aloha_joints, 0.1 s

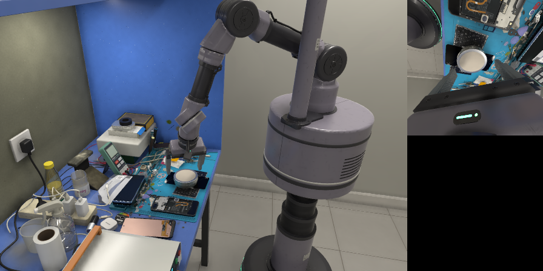R joints -75 60 102 -58 32 131, 232 413 837, 34 -9 -94, 30 95 2, 107. Torso joints 225. Camera -590 874 1474, 74 -49 -47, -55 -84 1
[-1.317, 1.040, 1.776, -1.007, 0.558, 2.288, 0.97, 0.225]

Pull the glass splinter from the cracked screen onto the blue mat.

[-1.256, 1.042, 1.709, -0.784, 0.556, 2.126, 0.61, 0.225]
